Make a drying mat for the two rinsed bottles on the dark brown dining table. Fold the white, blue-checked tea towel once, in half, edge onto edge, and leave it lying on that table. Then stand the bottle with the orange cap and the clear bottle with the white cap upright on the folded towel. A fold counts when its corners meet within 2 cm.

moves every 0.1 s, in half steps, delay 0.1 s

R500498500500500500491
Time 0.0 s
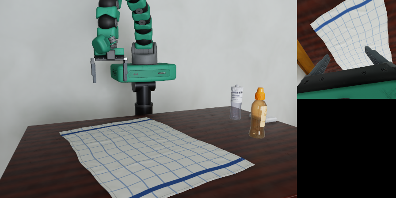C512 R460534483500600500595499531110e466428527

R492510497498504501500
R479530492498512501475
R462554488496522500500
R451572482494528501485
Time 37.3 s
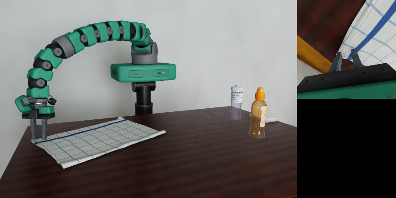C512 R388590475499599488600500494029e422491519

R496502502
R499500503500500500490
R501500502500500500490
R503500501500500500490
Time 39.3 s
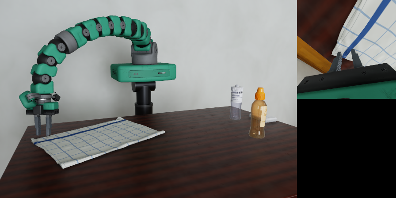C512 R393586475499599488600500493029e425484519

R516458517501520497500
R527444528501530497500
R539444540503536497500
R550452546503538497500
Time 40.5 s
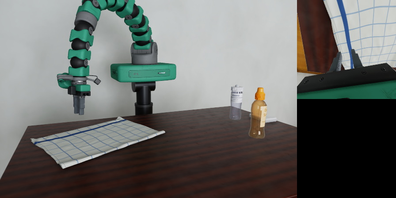C512 R424572503496600493569498428029e434453535

R572502572504540494500
R574502571502540495500
R568504569502540495500
R571506570505540496500
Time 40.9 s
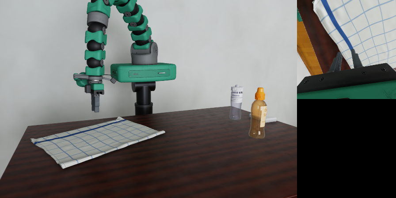C512 R439572517497600495546497411029e444449535

R569508564505540496500
R563516560505540496500
R557526556502540495500
R548538547503534497500
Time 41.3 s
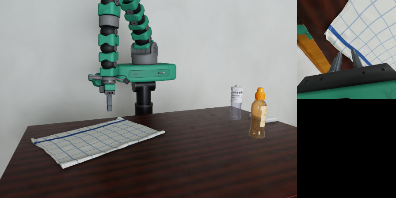C512 R452575530498600498518498402029e455449536

R541544541503532497500
R531542532503526497500
R519532520501520497500
R510518509
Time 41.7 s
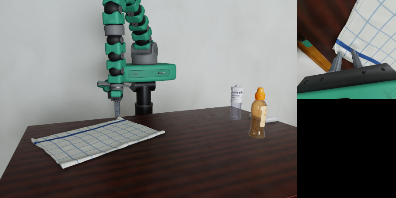C512 R460584538500600500497500400029e459457534

R504506505500504500500
R501498502
hold
R501500502
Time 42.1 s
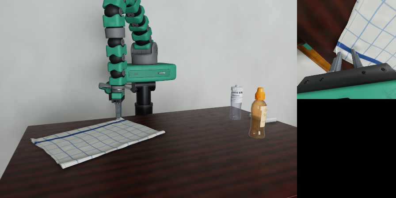C512 R461586538500600500493500400029e459460533

R505510511
R509518520
R508518523
R504514520
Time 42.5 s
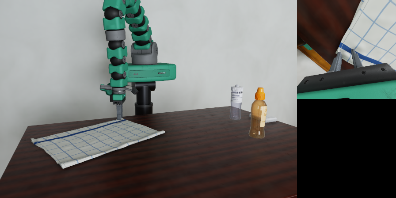C512 R462589541500600500493500400029e459462533

R502508514
R499506509
R500502504
R501502502500500500490
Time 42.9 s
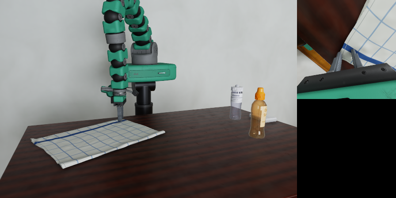C512 R462591543500600500493500400029e458466533

R500500500500500500490
R499498498500500500490
R499498498500500500490
R500498500500500500510
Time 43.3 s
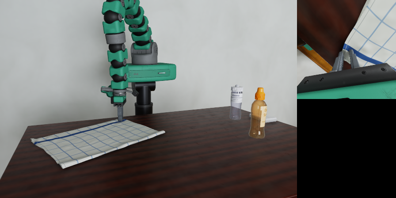C512 R462591543500600500493500400009e458466533

hold
hold
R499500503
R501496502
R499486498
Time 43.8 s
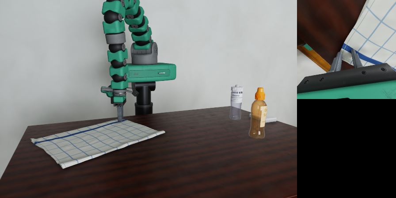C512 R462591543500600500493500400029e458466533

R499474492
R499470477
R500474465
R499486472
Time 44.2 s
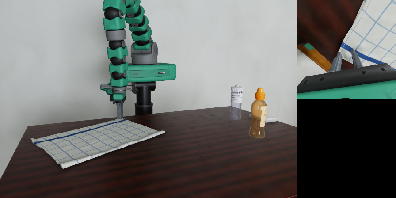C512 R462587541500600500493500400029e460461533

hold
hold
hold
hold
R489512515
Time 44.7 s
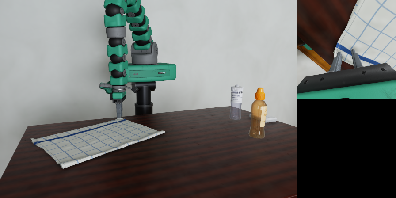C512 R462585537500600500493500400029e461460533

R481524532
R485524532
R495516524
R499508513
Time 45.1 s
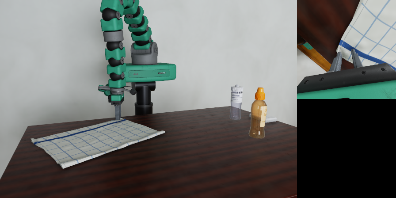C512 R460590542500600500493500400029e456464534

R500506511
hold
R501502502500500500490
R500502500500500500490
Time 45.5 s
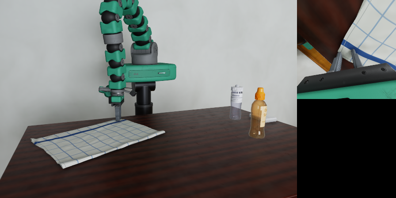C512 R460591544500600500493500400029e455466534

R499502498500500500490
R499502498500500500490
R500502500500500500510
hold
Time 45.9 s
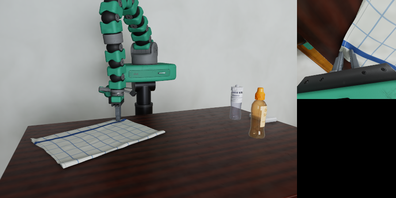C512 R460591544500600500493500400020e455466534

R501502502
hold
R501500502
R500488500
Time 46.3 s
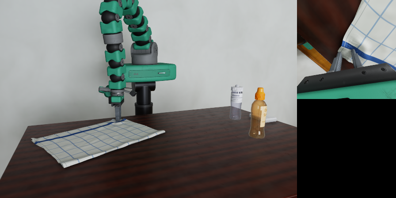C512 R460591544500600500493500400029e455466534

R499476494
R499470477
R500474463
R498484470
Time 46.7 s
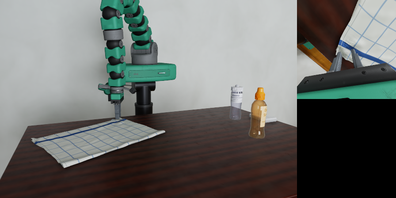C512 R459587541500600500493500400030e456462534

hold
hold
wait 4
R500500500
hold
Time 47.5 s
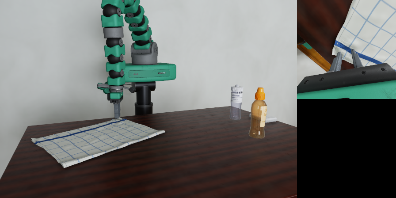C512 R459586538500600500493500400030e457460533

hold
hold
R516476496500494500503
R532452489500486500505
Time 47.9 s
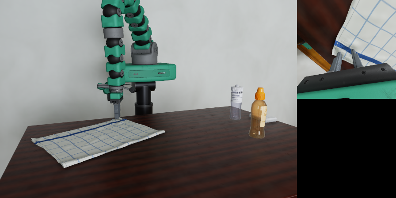C512 R460586538500600500494500400030e457460533

R550432481500478500500
R563424473500472500504
R576424470500470500500
R582430467499470498503
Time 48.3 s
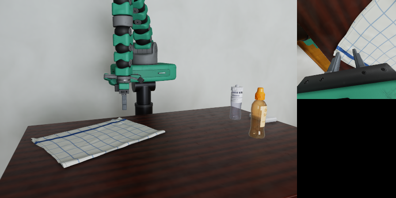C512 R471572534499600500510500401037e470448535

R587438465499470498500
R592444465502470499503
R595448462500470500500
R596450461501470497503
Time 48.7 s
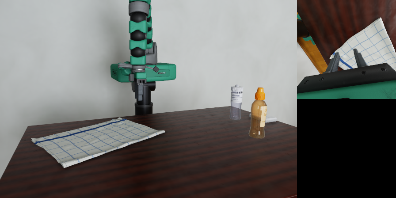C512 R489560526499600500531500405043e489436537

R595454464501470497500e561468506
R594454466501470497503
R596452461499470498500
R597450463499470498503
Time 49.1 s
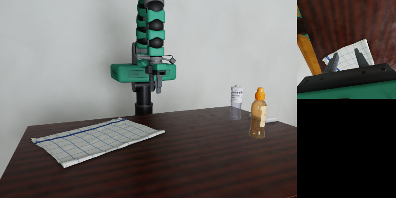C512 R509550519499600500551501414049e505428539

R597454463499470498500
R596454461499470498503
R599458462501468497500
R598460460501468497503
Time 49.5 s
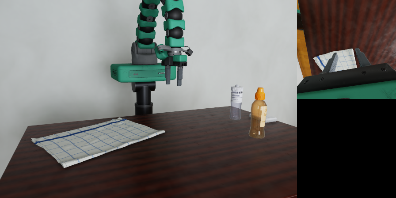C512 R529541511499600500569501427055e519423540

R598466465501468497500
R601468461499468498500
R602472463499470498500
R605476460499472498505
